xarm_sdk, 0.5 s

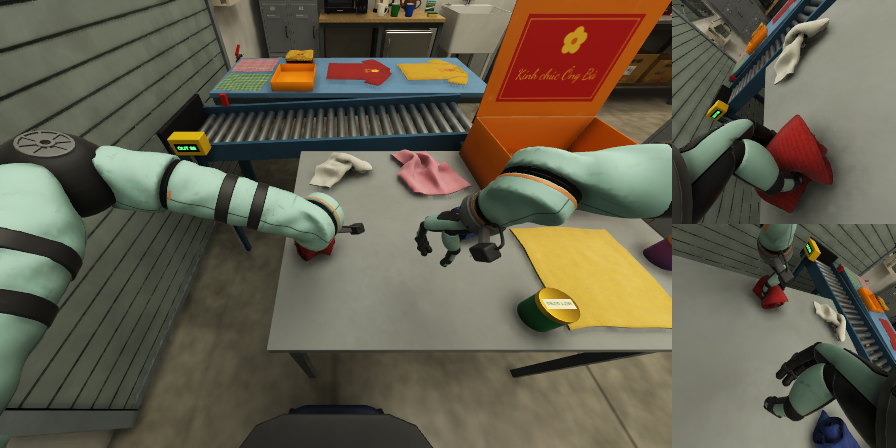R 437 -185 110, -22 -14 -97, 79 55 -26, 26, tips 12 20 104, 17 59 105, 3 59 105. L 528 54 23, -4 -2 -100, -92 -38 5, 21, tips 12 -21 105, 18 -55 106, 3 -54 106. Base. Head 0 36. Camera 212 -1 474, 64 0 -77, 0 -100 0
right.set_servo_cartesian([436.8, -185.4, 110.3, -165.1, -0.5, 124.9])
right.set_gripper_position(271)
right.move_thumb(12.4, 20.3, 104.3)
right.move_index(17.4, 58.6, 105.2)
right.move_middle(3.5, 58.5, 105.4)
left.set_servo_cartesian([528.1, 54.0, 22.9, 177.3, 0.0, -67.6])
left.set_gripper_position(218)
left.move_thumb(12.2, -21.2, 104.6)
left.move_index(17.6, -54.8, 105.6)
left.move_middle(3.2, -54.1, 105.7)
base.move(0.0, 0.0, 0.0)
head.move(0.1, 35.6)

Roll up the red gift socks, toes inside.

right.set_servo_cartesian([436.8, -185.5, 110.3, -165.1, -0.5, 124.9])
right.set_gripper_position(274)
right.move_thumb(12.4, 20.2, 104.5)
right.move_index(17.2, 58.6, 105.2)
right.move_middle(3.5, 58.7, 105.5)
left.set_servo_cartesian([531.8, 55.6, 27.6, 166.7, -0.2, -66.4])
left.set_gripper_position(55)
left.move_thumb(12.5, -25.6, 104.3)
left.move_index(17.5, -52.5, 105.2)
left.move_middle(3.3, -52.0, 104.8)
